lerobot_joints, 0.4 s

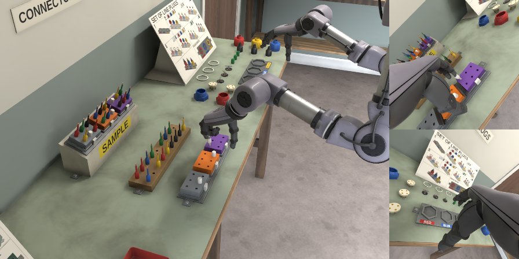R joints 0 -10 110 -11 -60 2, 514 -233 142, 23 0 -97, 97 -10 23, 96, tips 15 -12 123, 26 105 124, 5 106 125, -16 106 122, -40 102 103. L joints -11 15 114 15 -65 1, 425 326 79, 0 0 -100, -100 9 0, 75, tips 15 -2 124, 25 -92 126, 5 -92 125, -11 -40 66, -27 -37 60. Torso joints 547. Base. Camera -78 1185 786, 47 -68 -56, -82 -57 0
{"right_j1.pos": 0.0, "right_j2.pos": -10.3, "right_j3.pos": 110.1, "right_j4.pos": -11.3, "right_j5.pos": -59.6, "right_j6.pos": 2.3, "right_grip.pos": 100, "right_thumb_x.pos": 15.0, "right_thumb_y.pos": -12.1, "right_thumb_z.pos": 123.1, "right_index_x.pos": 25.9, "right_index_y.pos": 105.4, "right_index_z.pos": 124.4, "right_middle_x.pos": 5.0, "right_middle_y.pos": 106.3, "right_middle_z.pos": 125.3, "right_ring_x.pos": -16.1, "right_ring_y.pos": 106.2, "right_ring_z.pos": 121.7, "right_little_x.pos": -39.7, "right_little_y.pos": 102.0, "right_little_z.pos": 103.2, "left_j1.pos": -10.6, "left_j2.pos": 15.3, "left_j3.pos": 113.6, "left_j4.pos": 14.8, "left_j5.pos": -65.3, "left_j6.pos": 1.1, "left_grip.pos": 78, "left_thumb_x.pos": 15.1, "left_thumb_y.pos": -1.8, "left_thumb_z.pos": 124.0, "left_index_x.pos": 24.6, "left_index_y.pos": -91.5, "left_index_z.pos": 125.8, "left_middle_x.pos": 5.0, "left_middle_y.pos": -91.8, "left_middle_z.pos": 125.3, "left_ring_x.pos": -11.3, "left_ring_y.pos": -40.1, "left_ring_z.pos": 66.4, "left_little_x.pos": -27.0, "left_little_y.pos": -37.3, "left_little_z.pos": 59.6, "t1.pos": 546.8, "forward.pos": 0.0, "left.pos": 0.0, "turn_left.pos": 0.0}

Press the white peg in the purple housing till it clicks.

{"right_j1.pos": 0.0, "right_j2.pos": -10.3, "right_j3.pos": 110.1, "right_j4.pos": -11.3, "right_j5.pos": -59.6, "right_j6.pos": 2.3, "right_grip.pos": 100, "right_thumb_x.pos": 15.0, "right_thumb_y.pos": -12.0, "right_thumb_z.pos": 123.1, "right_index_x.pos": 25.9, "right_index_y.pos": 105.4, "right_index_z.pos": 124.4, "right_middle_x.pos": 5.0, "right_middle_y.pos": 106.3, "right_middle_z.pos": 125.3, "right_ring_x.pos": -16.1, "right_ring_y.pos": 106.2, "right_ring_z.pos": 121.8, "right_little_x.pos": -39.7, "right_little_y.pos": 102.0, "right_little_z.pos": 103.2, "left_j1.pos": -10.9, "left_j2.pos": 14.7, "left_j3.pos": 111.6, "left_j4.pos": 14.2, "left_j5.pos": -62.7, "left_j6.pos": 0.2, "left_grip.pos": 78, "left_thumb_x.pos": 15.1, "left_thumb_y.pos": -1.6, "left_thumb_z.pos": 123.9, "left_index_x.pos": 24.6, "left_index_y.pos": -91.1, "left_index_z.pos": 125.7, "left_middle_x.pos": 5.0, "left_middle_y.pos": -91.8, "left_middle_z.pos": 124.9, "left_ring_x.pos": -11.3, "left_ring_y.pos": -40.1, "left_ring_z.pos": 66.6, "left_little_x.pos": -27.1, "left_little_y.pos": -37.0, "left_little_z.pos": 59.1, "t1.pos": 546.8, "forward.pos": 0.1, "left.pos": -0.1, "turn_left.pos": 0.0}
